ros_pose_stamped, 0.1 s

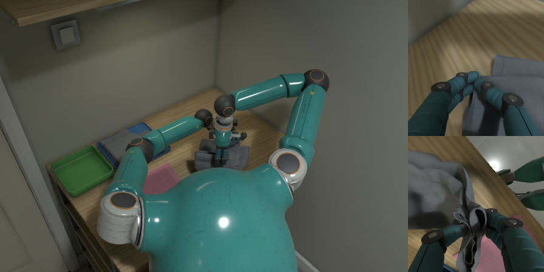R 332 -147 925, -8 2 -100, -93 36 8, 0, tips 0 -10 145, 12 4 147, -12 5 147. L 511 -300 821, 5 -68 -73, -93 24 -29, 0, tips 0 4 147, 12 -4 148, -12 -10 149. Base. Camera -436 239 1820, 68 -28 -67, -35 -94 4
right_pose: {position: {x: 0.3322, y: -0.1471, z: 0.9248}, orientation: {x: 0.564, y: -0.825, z: -0.030, w: 0.025}}
right_gripper: {position: 0.0000}
right_thumb: {thumb_x: 0.0000, thumb_y: -0.0097, thumb_z: 0.1454}
right_index: {index_x: 0.0115, index_y: 0.0044, index_z: 0.1470}
right_middle: {middle_x: -0.0115, middle_y: 0.0047, middle_z: 0.1472}
left_pose: {position: {x: 0.5105, y: -0.3002, z: 0.8211}, orientation: {x: 0.527, y: -0.766, z: 0.317, w: 0.186}}
left_gripper: {position: 0.0000}
left_thumb: {thumb_x: 0.0000, thumb_y: 0.0044, thumb_z: 0.1467}
left_index: {index_x: 0.0115, index_y: -0.0035, index_z: 0.1483}
left_middle: {middle_x: -0.0115, middle_y: -0.0099, middle_z: 0.1488}
base: {forward: 0.0000, left: 0.0000, turn_left: 0.000}

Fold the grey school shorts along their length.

right_pose: {position: {x: 0.3323, y: -0.1473, z: 0.9251}, orientation: {x: 0.564, y: -0.825, z: -0.031, w: 0.025}}
right_gripper: {position: 0.0004}
right_thumb: {thumb_x: 0.0000, thumb_y: 0.0156, thumb_z: 0.1307}
right_index: {index_x: 0.0115, index_y: -0.0156, index_z: 0.1360}
right_middle: {middle_x: -0.0115, middle_y: -0.0158, middle_z: 0.1359}
left_pose: {position: {x: 0.5092, y: -0.3000, z: 0.8191}, orientation: {x: 0.528, y: -0.766, z: 0.315, w: 0.186}}
left_gripper: {position: 0.0005}
left_thumb: {thumb_x: 0.0000, thumb_y: -0.0193, thumb_z: 0.1321}
left_index: {index_x: 0.0115, index_y: 0.0167, index_z: 0.1367}
left_middle: {middle_x: -0.0115, middle_y: 0.0122, middle_z: 0.1373}
